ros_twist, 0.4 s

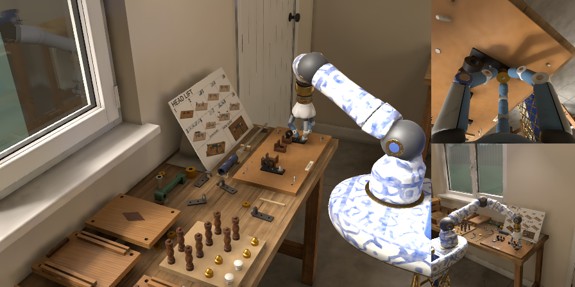R 457 -392 48, 1 0 -100, -100 -2 -1, 24, tips 0 -20 146, 17 9 145, -18 11 146. Base. Camera -14 1174 893, 43 -77 -47, -88 -46 -5

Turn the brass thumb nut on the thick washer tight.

twist: {linear: {x: 0.000, y: 0.000, z: -0.004}, angular: {x: -0.03, y: 0.01, z: 2.23}}
gripper: {position: 0.024}
thumb: {thumb_x: 0.000, thumb_y: 0.000, thumb_z: 0.000}
index: {index_x: 0.000, index_y: 0.000, index_z: 0.000}
middle: {middle_x: 0.000, middle_y: 0.000, middle_z: 0.000}
cmd_vel: {linear: {x: 0.000, y: 0.000}, angular: {z: 0.000}}
